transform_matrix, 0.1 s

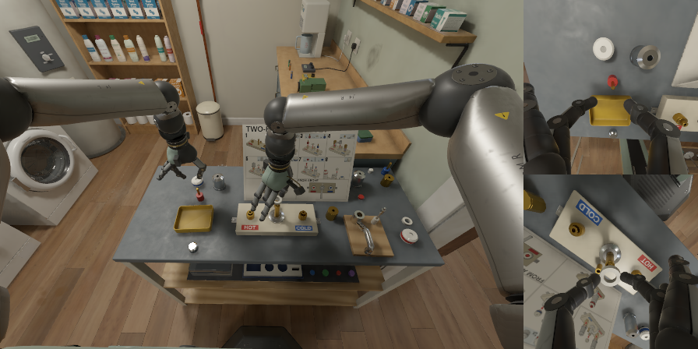R 531 -40 145, -2 -1 -100, -70 72 0, 28, tips 0 -24 145, 23 87 141, 0 21 146, -23 82 143. L 626 266 141, 1 0 -100, 0 -100 0, 38, tips 0 29 145, 23 -103 129, 0 -28 147, -23 -103 129. Base. Head 1 47. Camera 136 2 690, 67 1 -74, 2 -100 0
right matrix: -0.717 -0.697 -0.020 0.531 -0.697 0.717 -0.014 -0.040 0.024 0.004 -1.000 0.145; gripper: 0.028; thumb: 0.000 -0.024 0.145; index: 0.023 0.087 0.141; middle: 0.000 0.021 0.146; ring: -0.023 0.082 0.143
left matrix: 1.000 0.001 0.009 0.626 0.001 -1.000 -0.004 0.266 0.009 0.004 -1.000 0.141; gripper: 0.038; thumb: 0.000 0.029 0.145; index: 0.023 -0.103 0.129; middle: 0.000 -0.028 0.147; ring: -0.023 -0.103 0.129
base: 0.000 0.000 0.000
head: 0.018 0.827

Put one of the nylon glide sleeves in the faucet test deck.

right matrix: -0.717 -0.697 -0.021 0.527 -0.697 0.717 -0.027 -0.044 0.034 -0.005 -0.999 0.142; gripper: 0.013; thumb: 0.000 -0.020 0.143; index: 0.023 0.086 0.141; middle: 0.000 0.014 0.144
left matrix: 1.000 0.001 0.010 0.626 0.001 -1.000 -0.003 0.266 0.010 0.003 -1.000 0.141; thumb: 0.000 0.028 0.146; index: 0.023 -0.103 0.130; ring: -0.023 -0.103 0.130
